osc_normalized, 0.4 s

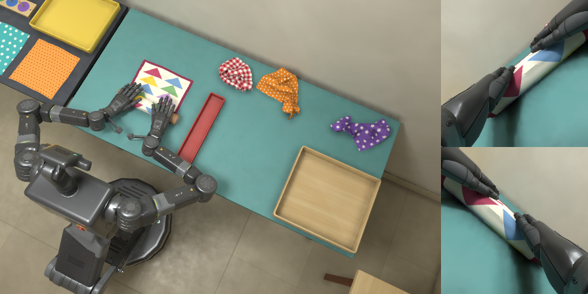R 523 -72 -6, 44 10 -89, 87 18 45, 30, tips 56 104 75, 27 143 97, 4 154 102, -17 145 98, -40 123 85. L 525 91 -6, 43 -10 -90, -88 18 -44, 29, tips 55 -104 75, 27 -143 97, 4 -153 102, -17 -145 97, -39 -123 85. Base. Camera 75 -577 1626, 26 11 -96, 42 -91 1

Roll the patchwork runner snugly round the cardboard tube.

[0.078, 0.000, 0.010, 0.000, 0.000, 0.000, 0.32, 0.011, -0.010, 0.007, 0.000, 0.000, 0.000, 0.000, 0.000, 0.000, 0.000, 0.000, 0.000, 0.000, 0.000, 0.000, 0.081, 0.000, 0.010, 0.000, 0.000, 0.000, 0.35, 0.006, 0.002, 0.001, 0.000, 0.000, 0.000, 0.000, 0.000, 0.000, 0.000, 0.000, 0.000, 0.000, 0.000, 0.000, 0.000, 0.000, 0.000]
